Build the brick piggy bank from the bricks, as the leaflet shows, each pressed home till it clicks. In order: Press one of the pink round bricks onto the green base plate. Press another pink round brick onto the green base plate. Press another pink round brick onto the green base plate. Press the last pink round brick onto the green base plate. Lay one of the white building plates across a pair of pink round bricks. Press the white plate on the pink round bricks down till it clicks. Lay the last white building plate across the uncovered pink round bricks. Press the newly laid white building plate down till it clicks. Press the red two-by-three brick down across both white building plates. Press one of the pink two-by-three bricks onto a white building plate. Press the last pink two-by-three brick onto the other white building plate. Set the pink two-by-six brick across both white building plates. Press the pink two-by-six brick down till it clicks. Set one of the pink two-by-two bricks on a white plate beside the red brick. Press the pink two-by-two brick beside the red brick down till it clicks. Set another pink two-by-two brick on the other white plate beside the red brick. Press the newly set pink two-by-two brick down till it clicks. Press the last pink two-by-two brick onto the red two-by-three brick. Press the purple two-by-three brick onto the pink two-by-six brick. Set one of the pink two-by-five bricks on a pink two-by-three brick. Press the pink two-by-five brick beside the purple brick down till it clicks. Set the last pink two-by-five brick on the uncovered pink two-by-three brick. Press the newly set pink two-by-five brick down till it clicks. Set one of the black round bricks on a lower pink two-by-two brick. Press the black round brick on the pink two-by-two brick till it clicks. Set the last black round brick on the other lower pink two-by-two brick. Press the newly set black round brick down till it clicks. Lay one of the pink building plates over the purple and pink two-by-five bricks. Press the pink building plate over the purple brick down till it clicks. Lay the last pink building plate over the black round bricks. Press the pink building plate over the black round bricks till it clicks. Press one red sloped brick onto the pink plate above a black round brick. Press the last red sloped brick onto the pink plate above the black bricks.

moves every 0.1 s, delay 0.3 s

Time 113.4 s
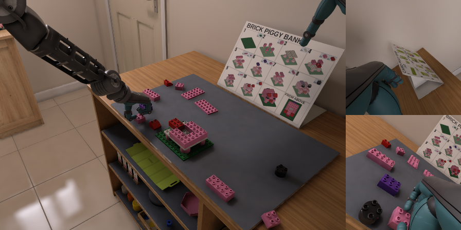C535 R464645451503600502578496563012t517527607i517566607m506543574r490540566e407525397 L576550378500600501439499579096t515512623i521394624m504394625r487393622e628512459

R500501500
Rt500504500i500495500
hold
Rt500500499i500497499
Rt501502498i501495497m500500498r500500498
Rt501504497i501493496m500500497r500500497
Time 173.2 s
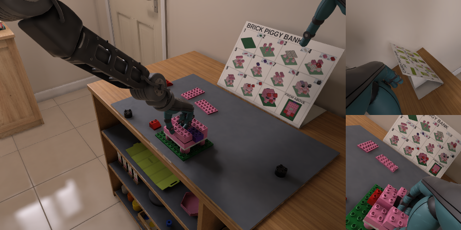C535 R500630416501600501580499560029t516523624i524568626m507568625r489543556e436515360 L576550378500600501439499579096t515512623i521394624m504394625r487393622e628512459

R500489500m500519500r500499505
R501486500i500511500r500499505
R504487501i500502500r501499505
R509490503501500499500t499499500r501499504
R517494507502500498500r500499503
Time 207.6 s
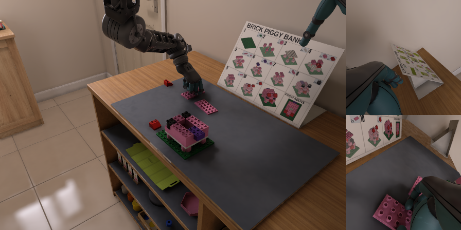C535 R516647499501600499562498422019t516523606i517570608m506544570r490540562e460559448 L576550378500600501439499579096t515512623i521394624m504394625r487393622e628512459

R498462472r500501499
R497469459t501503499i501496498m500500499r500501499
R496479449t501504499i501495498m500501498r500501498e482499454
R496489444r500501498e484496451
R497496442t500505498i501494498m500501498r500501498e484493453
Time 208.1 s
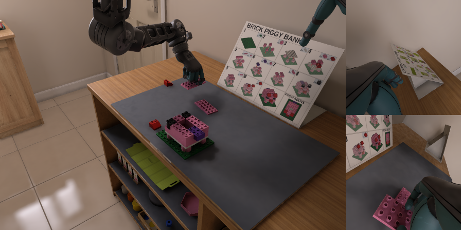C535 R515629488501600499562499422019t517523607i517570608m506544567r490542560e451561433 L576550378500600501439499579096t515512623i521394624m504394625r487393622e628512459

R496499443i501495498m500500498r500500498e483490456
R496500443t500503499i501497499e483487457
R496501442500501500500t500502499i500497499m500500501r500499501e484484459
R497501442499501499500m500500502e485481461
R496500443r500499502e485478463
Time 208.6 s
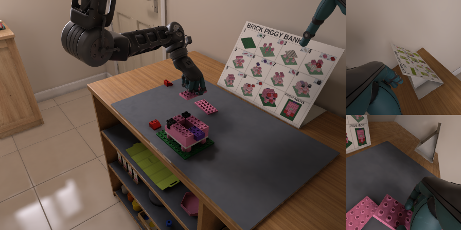C535 R513626457501600499562499422020t517523607i517570608m506545564r490543556e442556408 L576550378500600501439499579096t515512623i521394624m504394625r487393622e628512459

R496500444m500499502e485477466
R497500450e487478471
R498501458e490481478
R498504470e494487485
R498507479500501500500
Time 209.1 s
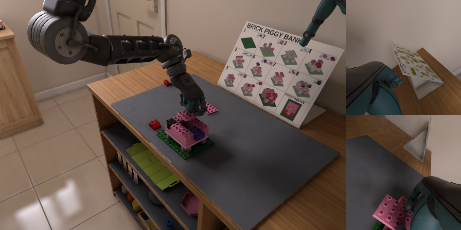C535 R512626426502600498562498421019t517523607i517570608m506544566r490541559e434544388 L576550378500600501439499579096t515512623i521394624m504394625r487393622e628512459

R499506490
hold
hold
hold
R500501501500498500500
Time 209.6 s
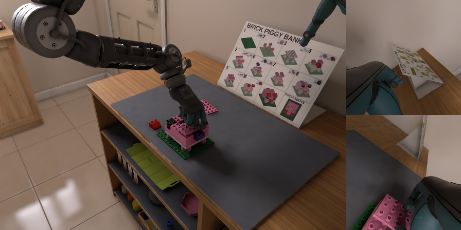C535 R511628416502600499561498421019t517523607i517570608m506544567r490541559e432540384 L576550378500600501439499579096t515512623i521394624m504394625r487393622e628512459

R500503501500497501500
R500502500500498501500
hold
hold
R500501500
R501502500
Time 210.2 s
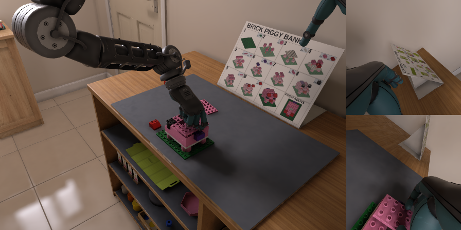C535 R511629417501600499563498423019t517523607i517570608m506544567r490541559e432540384 L576550378500600501439499579096t515512623i521394624m504394625r487393622e628512459

R501503500
R500503500
Rr500500501
R500502500
Rt500503499i501496499m500500499
Rt500504499i501495499r500501499
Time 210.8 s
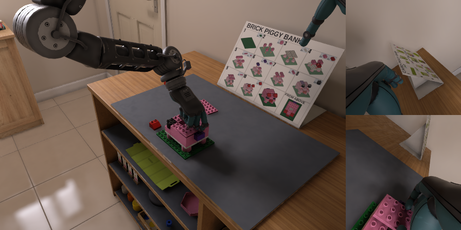C535 R511630417501600499563498423019t517523606i517570607m506544566r490542559e433541384 L576550378500600501439499579096t515512623i521394624m504394625r487393622e628512459

Rm500501498r500501498
Rt500505498i501494498m500501498r500501498
Rt500506498i501493498m500501498r500501498
hold
Rt500504499i501495499
R499501500t500501500i500498500
R499499500t500499500i500501500m500500501r500499501
R499496500t500496500i500503500
R499492500t499494500i499506500
R499486499t498489508i498515511m500499504r500499504
R501482499t499487515i498518518m500499507r500499505
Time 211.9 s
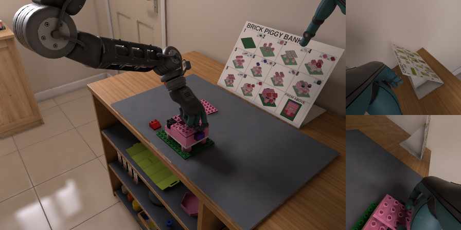C535 R511630417501600499563498423020t517523607i517570608m506545564r490543557e432541384 L576550378500600501439499579096t515512623i521394624m504394625r487393622e628512459

R503484496t500487516m500499507r500498506
R507488492499500499500t502493509m500500505r500499505
R512494485498501498500t501497503m500500503
R516498481497502498500t501499501e509501494
R515502484r500500501
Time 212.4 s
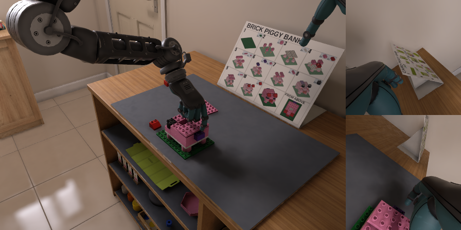C535 R511622416501600499563498423046t515506621i514592625m506544571r490541562e430538382 L576550378500600501439499579096t515512623i521394624m504394625r487393622e628512459

R511505488498501499500t498499500
R504504494499501499500
R501502498
R500505500
R500509500
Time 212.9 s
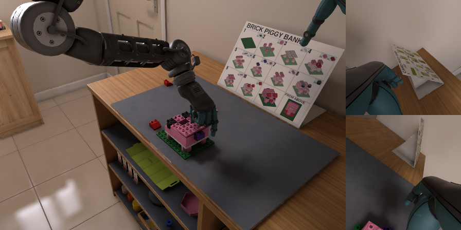C535 R519622407504600494561493421050t516503625i515592626m506544574r490540566e434539380 L576550378500600501439499579096t515512623i521394624m504394625r487393622e628512459

R500512501
R499516500
R497520501t503502501
R495522501t505504501
Rt507506501
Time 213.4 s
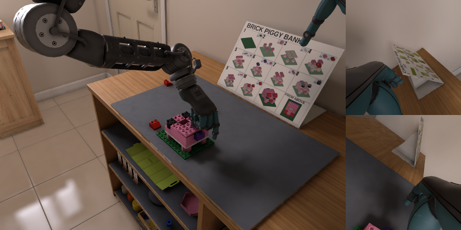C535 R520624407504600496561494421053t512500624i515592626m506544574r490540566e435540381 L576550378500600501439499579096t515512623i521394624m504394625r487393622e628512459

Rt509508502
R493519501t509508502
Rt510507502
Rt511509502
Rt512510502
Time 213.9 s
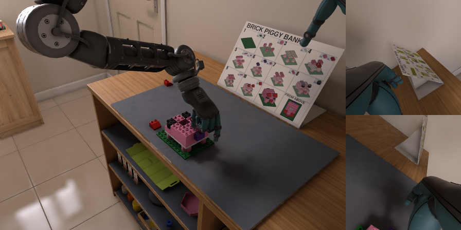C535 R520625407501600499561498421053t510499623i515592626m506544574r490540566e435540381 L576550377500600501439499579096t515512623i521394624m504394625r487393622e628512459

R493516502t509509501i500497498
R496505501t506511495i500489485
R499493500t505514487i501488482e499500500
R503486499t503513484i502492486e500498498
R503485500497499497500t499503491
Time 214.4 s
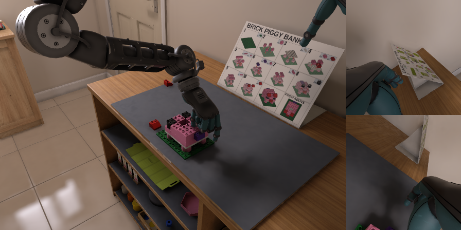C535 R519625408500600499561499421046t513503623i515585621m506544574r490540566e435540381 L576550378500600501439499579096t515512623i521394624m504394625r487393622e628512459

R501491512499493499500t499501497i500501500
R503496526499487499500t500503499i500498499r500500499
R505498539500480499500t501503497i500499500r500499500
R505500547501475500500t500502499i500497499r500500499
R506500550501472501500t500503499i500495499m500500498r500501498e513507501
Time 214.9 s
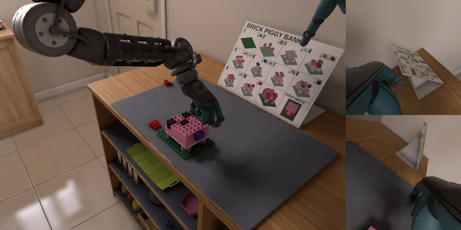C535 R521620411504600495567494426031t515514609i516578608m506544574r490540566e435539380 L576550378500600501439499579096t515512623i521394624m504394625r487393622e628512459

R507500552500472501500t500500499i500501500m500500501r500500501e517509501
R507500553500472501500m500500501r500500501e519510502
R506501553501471501500e522511503
R507503552501471501500e526512503
R507507551501471501500e530513505
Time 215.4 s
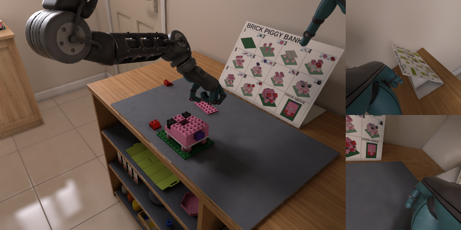C535 R524620440504600498595495470027t516518606i516576607m506544574r490540566e442544382 L576550378500600501439499579096t515512623i521394624m504394625r487393622e628512459

R506517549501472501500e534513506
R505526543501472501500e537512507
R504532531501475501500e535508505
R503534519500478501500e531504503
R501531508500483501500e525501501
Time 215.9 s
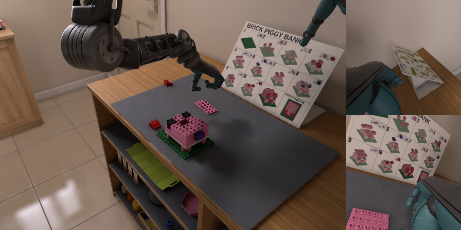C535 R527627467503600500597497524028t516518606i516577607m506544574r490540566e459551385 L576550378500600501439499579096t515512623i521394624m504394625r487393622e628512459

R500524503501489501500e517500500
R500513500501494500500
R500504500
hold
hold
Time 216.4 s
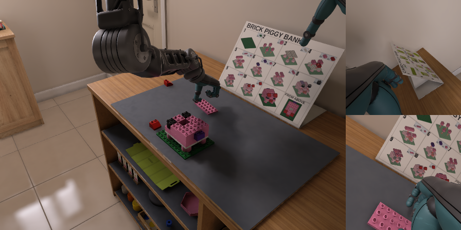C535 R528641473502600501586498550028t516518606i516577607m506544574r490540566e471552386 L576550378500600501439499579096t515512623i521394624m504394625r487393622e628512459

hold
R501507500499501500500t500502500i500498500
R502514499
R501516500500501501500
R500515500t500501500i500499500
R500510500t500504499i500496499m500500498r500500498
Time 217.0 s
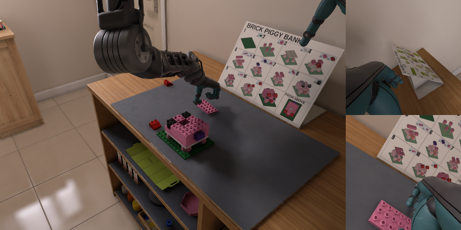C535 R528644472502600500587498550026t516519606i516575607m506544574r490540566e471553388 L576550378500600501439499579096t515512623i521394624m504394625r487393622e628512459

R500506501t501500500i500499500m501500500r500500501
Rm500500501r500500501
Ri500502501m500500501
hold
hold
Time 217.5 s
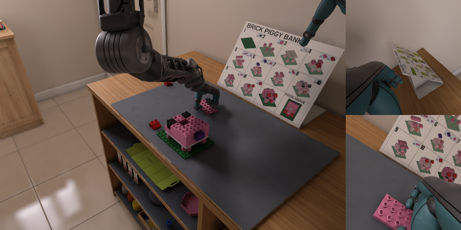C535 R528649473501600501587499549023t516520606i517573607m506544574r490540566e471555391 L576550378500600501439499579096t515512623i521394624m504394625r487393622e628512459

Rt500504501i500496501
hold
R500500499t500503500i500495500
Rt500499500i500499500
Rt500501499i500497499m500500499r500500499
Rt500504498i501495498m500500497r500500497
Rt500504499
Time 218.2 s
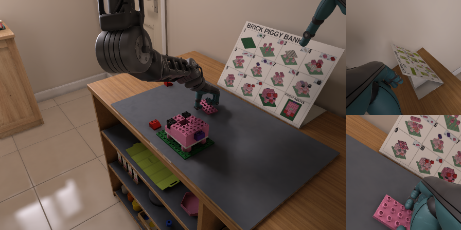C535 R528648472501600501587499549020t517522607i517570608m506544574r490540566e471554390 L576550378500600501439499579096t515512623i521394624m504394625r487393622e628512459

Rm500500497r500500497
R500499500m500500497r500500497
R500496500m500500497r500500497
R500487500500505500500m500500497r500500497
R499475499500513500500e483499499
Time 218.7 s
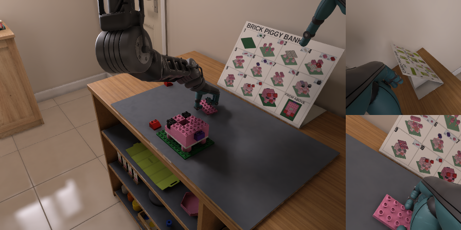C535 R528648472501600501587499549019t517522607i517570607m506544570r490540562e471554390 L576550378500600501439499579096t515512623i521394624m504394625r487393622e628512459

R495466494500521500500i500496499m500500497r500501498e471499500
R490461485500528499500e461497501
R484465476500531499500t501504499i501495499m500501498r500501499
R480475468500531500500t501505498i501494498m500501498r500501499
R476485463499531500500r500501498e459489501
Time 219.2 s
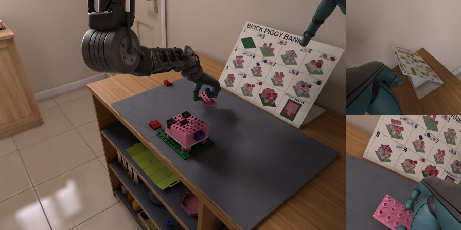C535 R526634469501600501598499522019t516523607i517570608m506544566r490541558e459553390 L576550378500600501439499579096t515512623i521394624m504394625r487393622e628512459

R474493460499531500500t500506498i501493498e464488501
R474499460500532500500m500500499r500501499e468487502
R474501460500532500500t500507498i501492497e472487503
R474501460499530500500e476488502
R475501462499529500500e479489501
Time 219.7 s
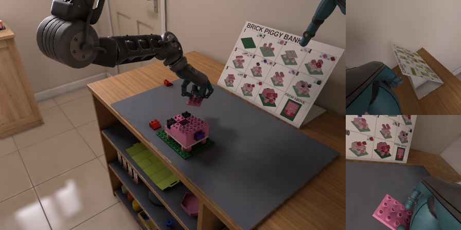C535 R514626449502600500593499464020t517523607i517570608m506545564r490543556e437547390 L576550378500600501439499579096t515512623i521394624m504394625r487393622e628512459

R479502468499525500500e485492502
R485506477499519500500e491495503
R491507486499512500500e496499503
R496504494
hold
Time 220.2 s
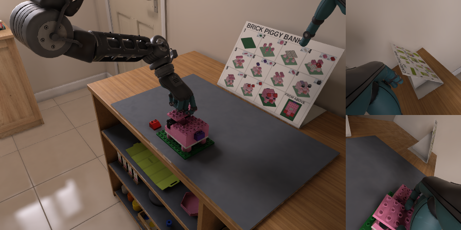C535 R502627431502600499565498424020t517523607i517570608m506545563r490543556e427542391 L576550378500600501439499579096t515512623i521394624m504394625r487393622e628512459

hold
hold
R501500500500498500500
R502501500500497500500
R502501500
R501502500501499500500
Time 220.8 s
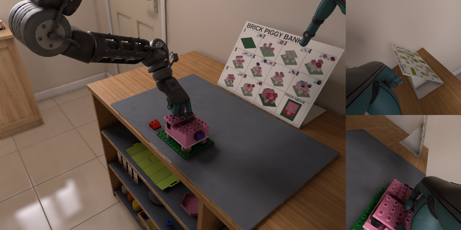C535 R501628429502600498561497421020t517523607i517570608m506545563r490543556e427542391 L576550378500600501439499579096t515512623i521394624m504394625r487393622e628512459

hold
hold
hold
R501502500
R501504500
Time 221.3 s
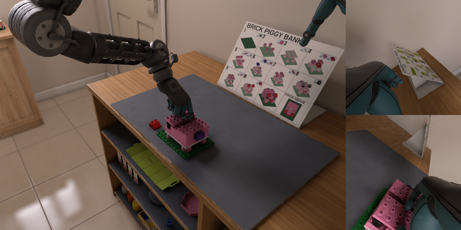C535 R501629429502600499564498423020t517523607i517570608m506545563r490543556e427542390 L576550378500600501439499579096t515512623i521394624m504394625r487393622e628512459

R500503501
Ri501493497
R500502500i501492497
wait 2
R499501500t500504499i501496499
R499499500t500501500i500499500
R499496500t500498500i500502500
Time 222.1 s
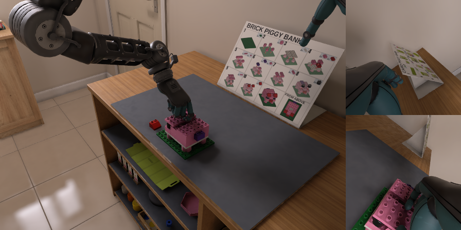C535 R501630429502600499564498423020t517523607i517570608m506545563r490543556e427542390 L576550378500600501439499579096t515512623i521394624m504394625r487393622e628512459

R499492500t499495500i499505500
R499486500t498490503i498511503m500499503r500499502
R501482499t499488511i498517515m500499506r500498506
R503484497499500500500t499487516i499511515m500500506r500497507
R506489493499501499500t500492512m500500506r500499506
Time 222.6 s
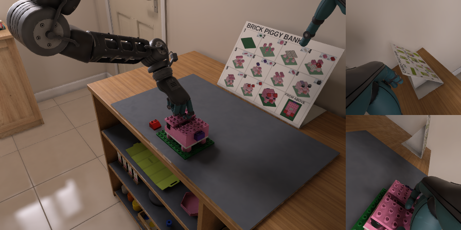C535 R501626429502600499564498423028t516517608i516576609m506545564r490543557e426540390 L576550378500600501439499579096t515512623i521394624m504394625r487393622e628512459

R511494487498502499500i501502502m500500505r500500504e505500494
R514498483497502499500r500500502
R513502485498502498500t500499500i500502500m500500502r500500501
R508505490499502499500
R504504494r500500501
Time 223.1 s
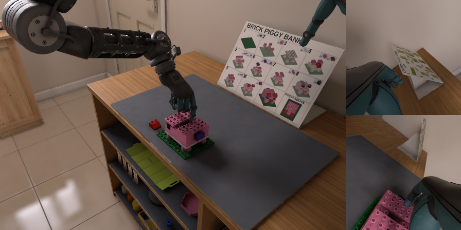C535 R506621424503600496562495422046t515505624i515589624m506544573r490541565e427540388 L576550378500600501439499579096t515512623i521394624m504394625r487393622e628512459

R503502498
R501505500
R500509501
R500512501
R500514500t498500500
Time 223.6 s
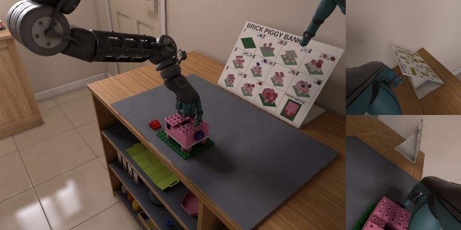C535 R508623421504600495561493421048t515504623i515590624m506544574r490540566e428541388 L576550378500600501439499579096t515512623i521394624m504394625r487393622e628512459

R499516499t499500500
R498519499
R497519498497500499500
Rt503499501
hold
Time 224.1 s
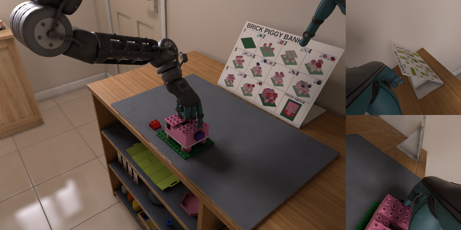C535 R509626422503600498561497421047t512505623i515590624m506544574r490540566e429541388 L576550378500600501439499579096t515512623i521394624m504394625r487393622e628512459

Rt504499501
Rt504500501i500499501
R496516499t504500501
R496514499t505500501
R497504500e502502501
R499492501t505501501
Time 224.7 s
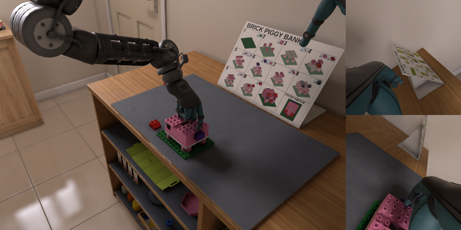C535 R509626421502600499561498421048t512504623i515590625m506544574r490540566e429541388 L576550378500600501439499579096t515512623i521394624m504394625r487393622e628512459

R501487501
R500485501t502500500
R499482500t499500499i500500499
R500480500t498500499
R500487499t498500500
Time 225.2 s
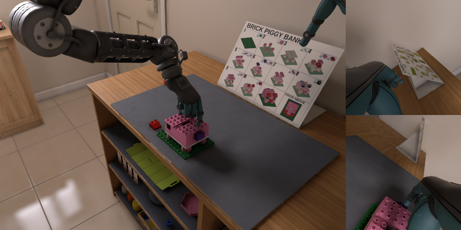C535 R509621421504600495561494421047t517504624i515589625m506544574r490540566e428540387 L576550378500600501439499579096t515512623i521394624m504394625r487393622e628512459

Ri500501500
hold
hold
hold
hold
Rt500498500i501502501m500500505
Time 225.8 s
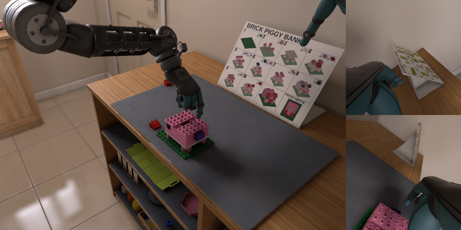C535 R509616421504600495561493421048t515504624i515590624m506544574r490540566e427539387 L576550378500600501439499579096t515512623i521394624m504394625r487393622e628512459

Rt500493501i504507502m499504523
Rt500488500i506513501m498526543
Rt500487499i506511499m499552543
Ri505507499m501554525
Rm502536506
Rm501516500
hold
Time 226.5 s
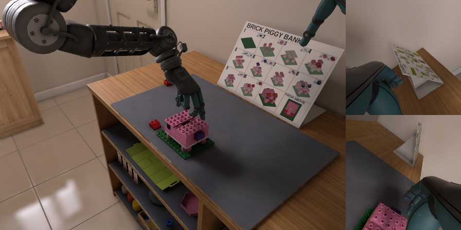C535 R509616421504600495561493421093t515489623i522604625m505590626r490540566e427539387 L576550378500600501439499579096t515512623i521394624m504394625r487393622e628512459

hold
hold
R498502515t500502501i500497501m500498500
R494504531501501501500t500511501i500486501m500488499e506514515
R491506546502502502500t500511501e508519523
R490506553502502501500t500512501i500490500m500489500e508521531
